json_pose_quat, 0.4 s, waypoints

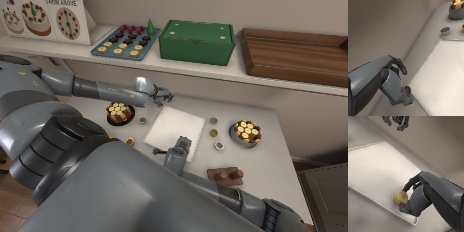R 307 107 41, 1 -1 -100, 100 9 1, 16, tips 17 24 123, 26 69 125, 6 44 72, -13 40 63. L 490 320 106, 0 -1 -100, -97 26 0, 19, tips 17 -22 108, 26 -71 109, 6 -44 75, -13 -40 67. Base. Head 30 56. Camera 112 36 660, 48 28 -83, 50 -87 0
{"right": {"position": [0.307, 0.107, 0.041], "rotation": [0.005, 0.676, 0.737, -0.001], "gripper": 0.016, "thumb": [0.017, 0.024, 0.123], "index": [0.026, 0.069, 0.125], "middle": [0.006, 0.044, 0.072], "ring": [-0.013, 0.040, 0.063]}, "left": {"position": [0.490, 0.320, 0.106], "rotation": [0.003, 0.608, -0.794, 0.002], "gripper": 0.019, "thumb": [0.017, -0.022, 0.108], "index": [0.026, -0.071, 0.109], "middle": [0.006, -0.044, 0.075], "ring": [-0.013, -0.040, 0.067]}, "base": [0.000, 0.000, 0.000], "head": [0.525, 0.976]}

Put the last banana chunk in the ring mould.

{"right": {"position": [0.309, 0.104, 0.080], "gripper": 0.012, "thumb": [0.017, 0.026, 0.123], "index": [0.026, 0.067, 0.124]}, "left": {"middle": [0.006, -0.044, 0.074], "ring": [-0.013, -0.040, 0.066]}}
